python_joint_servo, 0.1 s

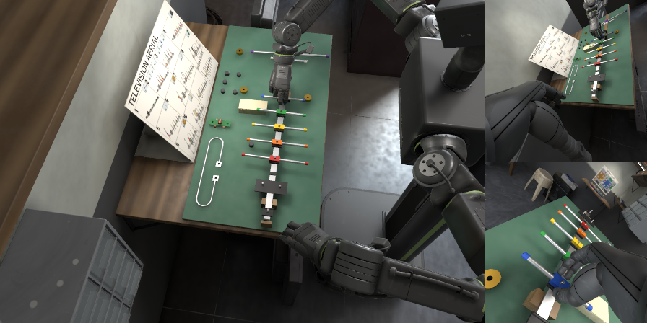R joints 106 55 -124 109 126 -42 -59, 446 -156 65, 0 0 -100, 0 100 0, 20, tips 12 23 104, 20 55 105, 6 56 105, -9 34 54, -18 33 48. L joints 47 116 -31 109 137 -74 -42, 344 418 302, 0 0 -100, -70 72 0, 81, tips 13 10 103, 18 -89 104, 3 -90 105, -11 -90 102, -24 -88 86. Torso joints 720. Base. Camera 419 700 1122, 10 -49 -87, -99 -16 -2
right.servo_j([1.855, 0.955, -2.156, 1.908, 2.199, -0.741, -1.023])
right.gripper.move(0.020)
right.move_thumb(0.012, 0.023, 0.104)
right.move_index(0.020, 0.055, 0.105)
right.move_middle(0.006, 0.056, 0.105)
right.move_ring(-0.009, 0.034, 0.054)
right.move_little(-0.018, 0.033, 0.048)
left.servo_j([0.817, 2.019, -0.533, 1.900, 2.396, -1.285, -0.735])
left.gripper.move(0.081)
left.move_thumb(0.013, 0.010, 0.103)
left.move_index(0.018, -0.089, 0.104)
left.move_middle(0.003, -0.090, 0.105)
left.move_ring(-0.011, -0.090, 0.102)
left.move_little(-0.024, -0.088, 0.086)
torso.move(0.720)
base.move(0.000, 0.000, 0.000)

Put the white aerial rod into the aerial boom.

right.servo_j([1.894, 1.007, -2.137, 1.914, 2.216, -0.812, -1.036])
right.gripper.move(0.015)
right.move_thumb(0.012, 0.025, 0.104)
right.move_index(0.020, 0.054, 0.105)
right.move_middle(0.006, 0.055, 0.105)
right.move_ring(-0.009, 0.034, 0.055)
right.move_little(-0.018, 0.032, 0.050)
left.servo_j([0.818, 2.020, -0.534, 1.901, 2.396, -1.284, -0.735])
